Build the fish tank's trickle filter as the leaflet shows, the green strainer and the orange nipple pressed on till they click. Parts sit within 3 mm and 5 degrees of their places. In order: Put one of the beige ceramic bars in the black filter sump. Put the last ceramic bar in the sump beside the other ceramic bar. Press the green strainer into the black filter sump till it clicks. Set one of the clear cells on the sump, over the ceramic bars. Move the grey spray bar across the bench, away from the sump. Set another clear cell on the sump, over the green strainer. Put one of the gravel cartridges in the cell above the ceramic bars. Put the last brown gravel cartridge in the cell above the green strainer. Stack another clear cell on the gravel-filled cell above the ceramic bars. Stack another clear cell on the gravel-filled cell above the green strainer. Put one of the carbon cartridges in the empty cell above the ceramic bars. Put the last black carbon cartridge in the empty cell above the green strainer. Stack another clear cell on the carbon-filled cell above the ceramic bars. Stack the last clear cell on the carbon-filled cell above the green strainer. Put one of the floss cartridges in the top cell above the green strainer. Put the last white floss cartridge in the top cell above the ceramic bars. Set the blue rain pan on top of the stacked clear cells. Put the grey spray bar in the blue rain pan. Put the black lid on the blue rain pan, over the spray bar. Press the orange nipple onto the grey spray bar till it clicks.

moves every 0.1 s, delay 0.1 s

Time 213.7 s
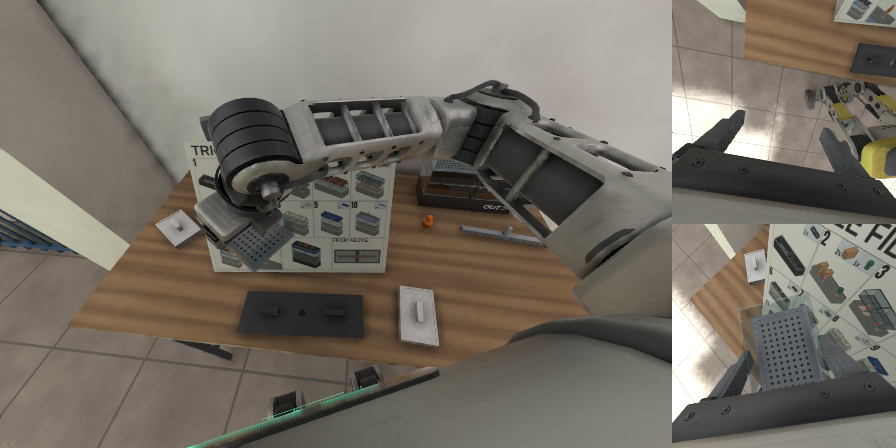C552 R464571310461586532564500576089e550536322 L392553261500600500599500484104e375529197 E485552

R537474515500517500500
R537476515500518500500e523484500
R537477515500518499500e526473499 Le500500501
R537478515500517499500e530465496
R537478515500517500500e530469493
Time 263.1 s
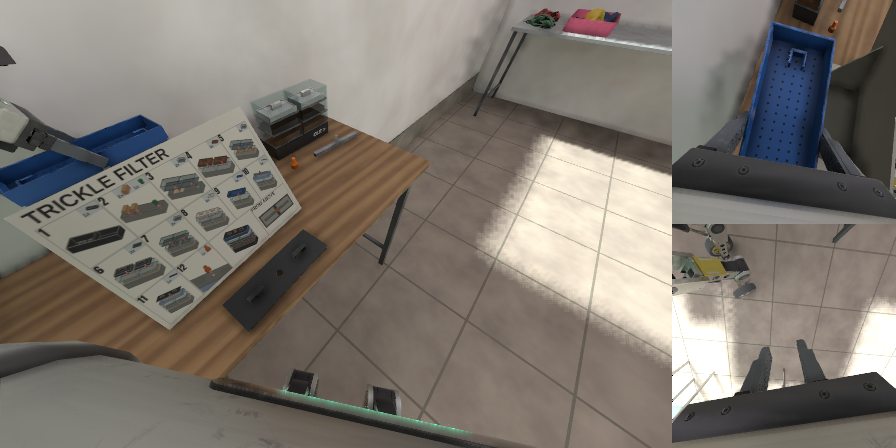C552 R606558268500600500538500592036e627529204 L378564350528587540582500443090e373526257 E510552

L509463500
L506473500500499500500
L503484500
L502493500
hold
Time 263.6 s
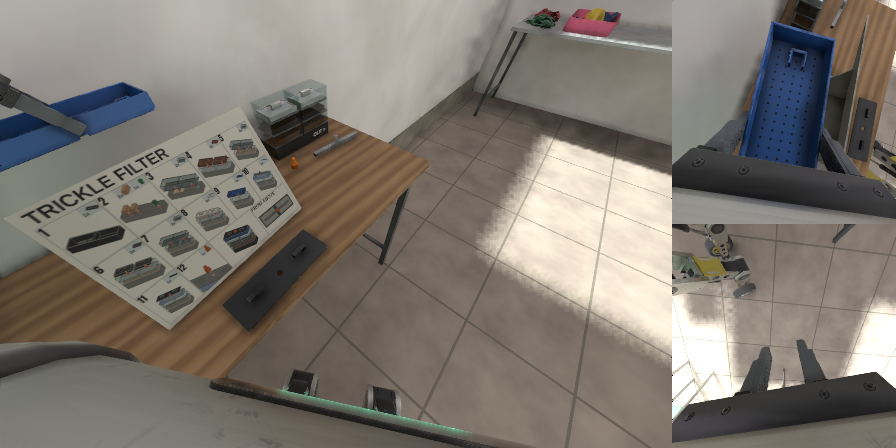C552 R606558268500600500538500592036e627529204 L381549350527587541584500445090e373525260 E510552

hold
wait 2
B500500497
L500499500 B501500488
B502500475
L501499501 B504500462
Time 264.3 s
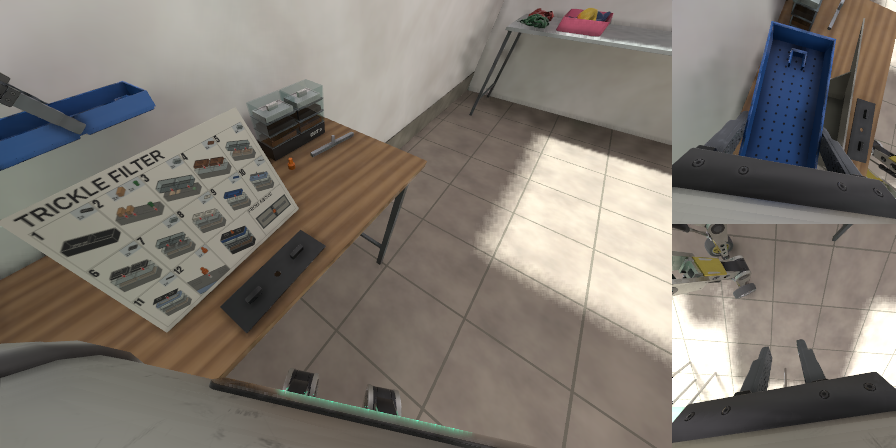C552 R606558268500600500538500592036e627529206 L381549350527587541584500445090e373525259 E510552

R501500499 L502499501 B505500451
B505500441
L501500500 B505499434
L501499500 B506499429
B507500426
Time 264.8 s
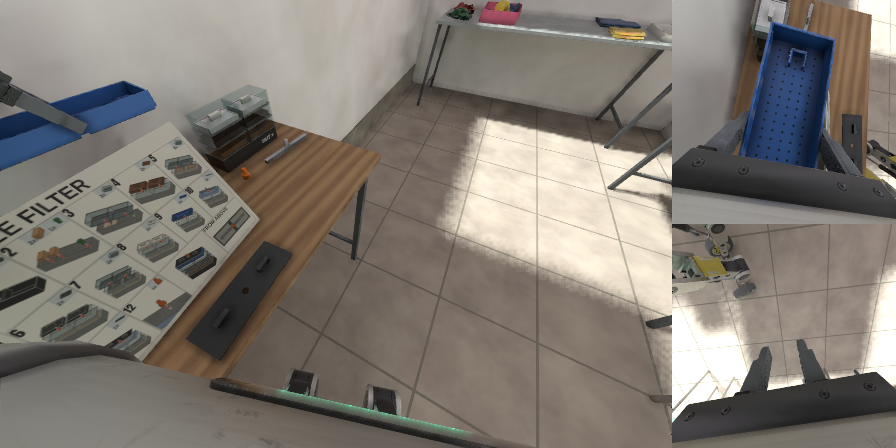C552 R606558268500600500538500592036e627529207 L382549351527587541584500445090e372525257 E510552

B507500426
R500500499 L499500500501500500500 B506500428
B506499432
B505499438
B504500447
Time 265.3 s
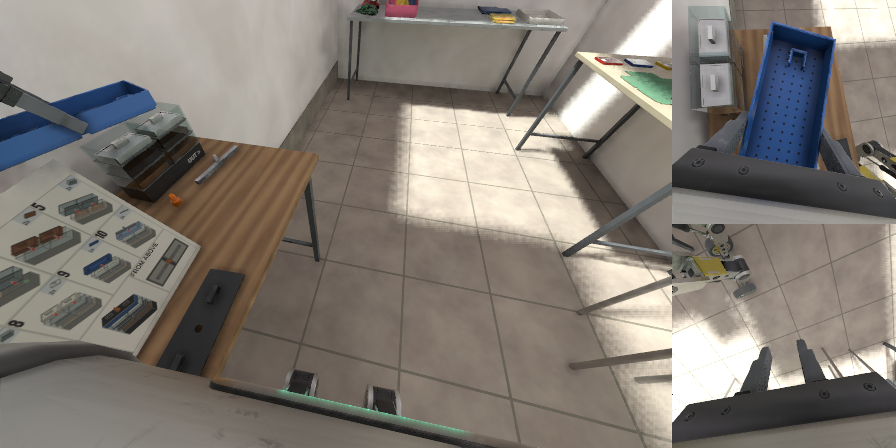C552 R606558268500600500538500592036e627529207 L382549351527587542584500445090e372525257 E510552

L500499499 B504500458
R499500500 L499499498 B503500470
L499499499 B502500483
R499500501 L499499498 B502500495
B507500505
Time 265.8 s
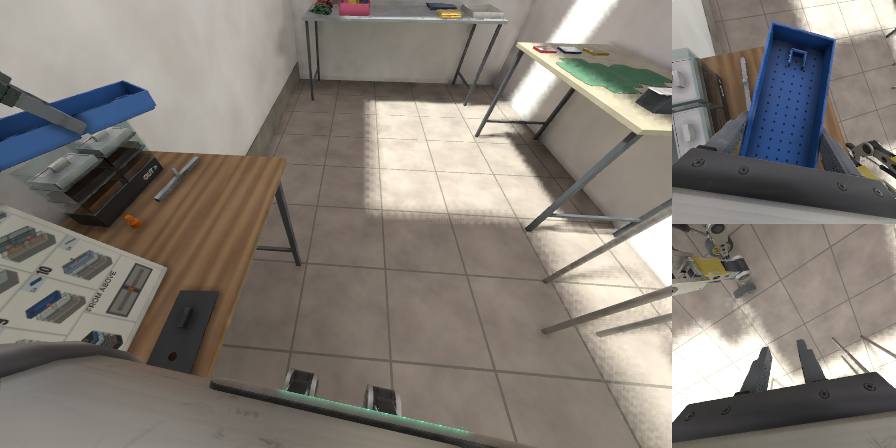C552 R606558268500600500538500592036e627529204 L381549350527587541584501445090e373525259 E510552

R500500501 L499500500 B516500512
B528500518
B538501523
L500500501499499500500 B546501528
B552502533
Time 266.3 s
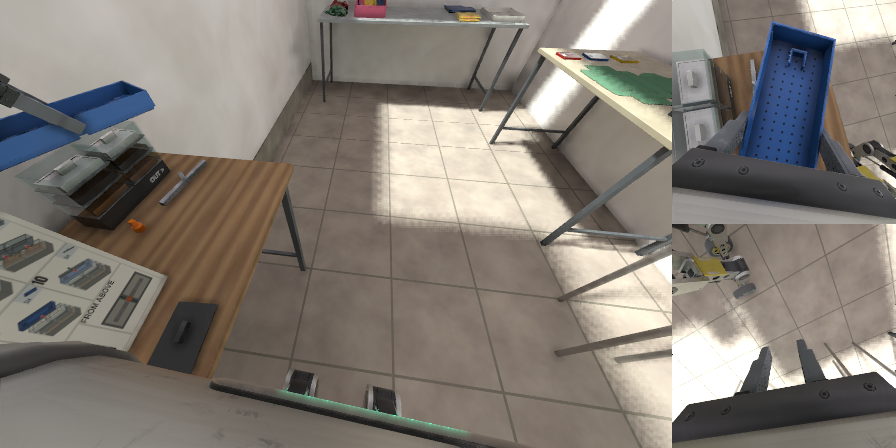C552 R606558268500600500538500592036e626529201 L381549350527587542584501445090e373525258 E510552

R500500501 B558502538
B563502540
B566502542
L500500500 B567503543
B566503543
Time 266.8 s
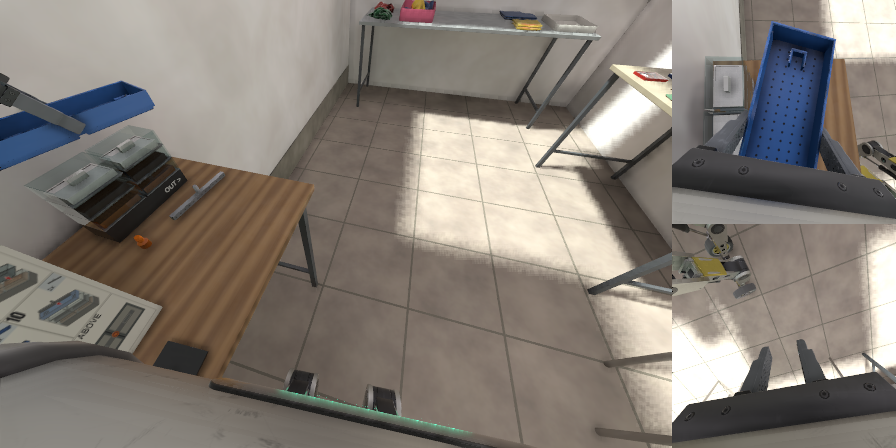C552 R606558269500600500538500592036e626529199 L381549350526587541584500446090e373525258 E510552

B565503542
B562503540
B557502537
B551501533
B543501528
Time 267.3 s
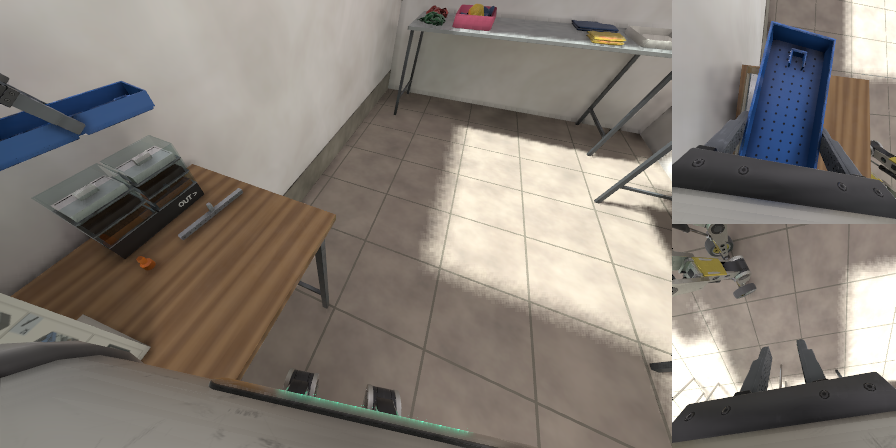C552 R606558268500600500538500592036e626529200 L381549350526587541584500446090e373525258 E510552

B535501523
L500499499 B526501517
R500500498 L501499500 B516500510
B506500504
hold
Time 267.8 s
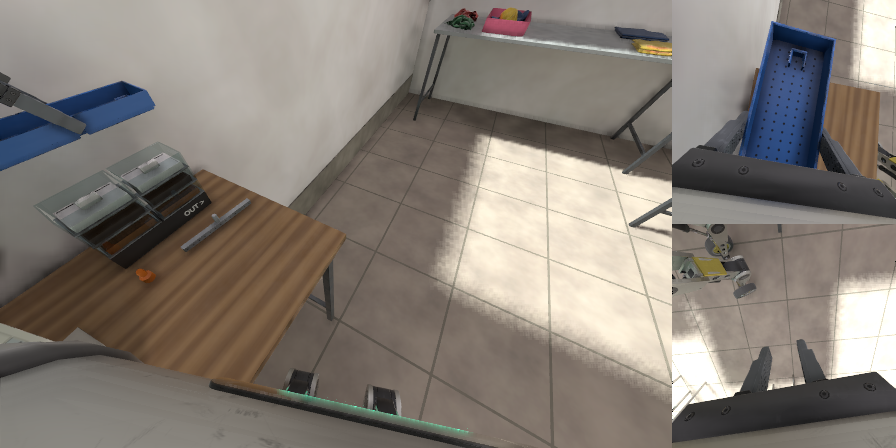C552 R606558268500600500538500592036e627529204 L381549350526587541584500446090e373525259 E510552

hold
hold
hold
hold
hold
L501502497
